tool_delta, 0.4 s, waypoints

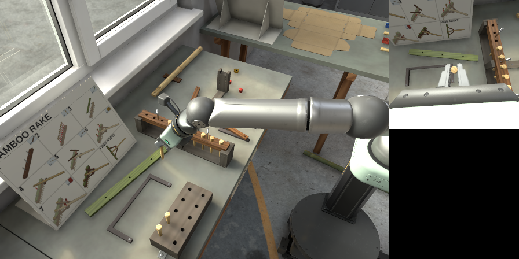R -101 683 611, -53 80 29, 48 0 87, 14. Camera 878, 0 72 69, 100 0 0

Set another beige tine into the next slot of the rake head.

R579628563500500500486
